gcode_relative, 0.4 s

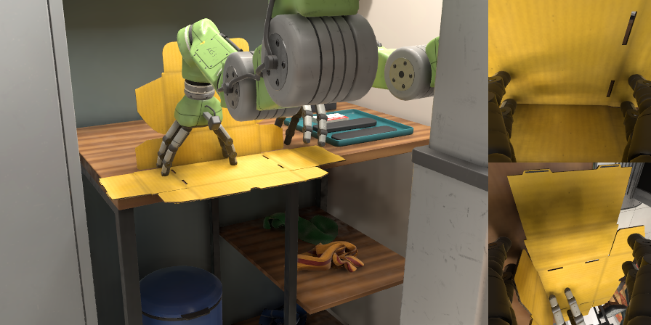R 514 -82 842, -21 32 -92, -97 3 23, 126, tips 18 -74 147, 18 74 147, -18 74 147, -18 -74 147. L 540 148 818, 19 -1 -98, 4 100 0, 126, tips 18 75 146, 18 -75 146, -18 -75 147, -18 73 147. Base. Camera -495 560 1183, 85 -43 -32, -45 -89 -1

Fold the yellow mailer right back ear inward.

T1 G91 G1 X-41.1 Y3.4 Z-3.8 A-1.7 B-5.0 C0.1 S126.1
